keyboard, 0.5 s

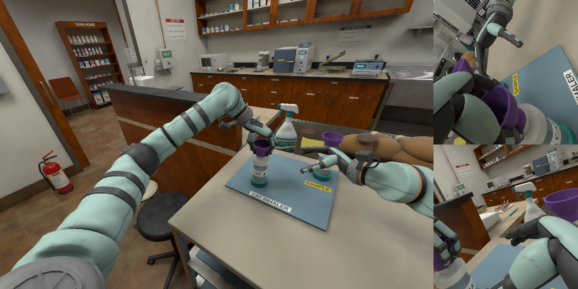R 233 311 415, -84 38 39, 40 -7 91, 81, tips 13 -9 103, 18 87 105, 3 87 105. L 120 312 469, 6 100 1, -98 6 21, 24, tips 10 -21 103, 21 -56 103, 3 -57 104. Base. Camera 450, -4 50 86, 100 7 0

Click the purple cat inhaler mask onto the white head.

R> f1 w1 L> r12 x15
